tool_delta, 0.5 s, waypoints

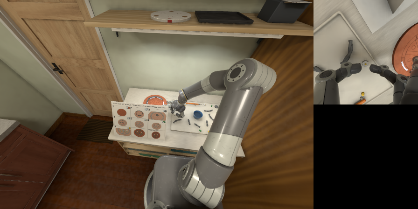R 166 789 541, -11 99 11, -70 -15 70, 19, tips 0 -23 158, 30 124 157, 0 20 160, -30 124 157. Base. Camera 1702, 0 77 63, 100 0 0

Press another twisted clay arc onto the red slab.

R513448492500494541501t500500500i500500500m500500500r500500500
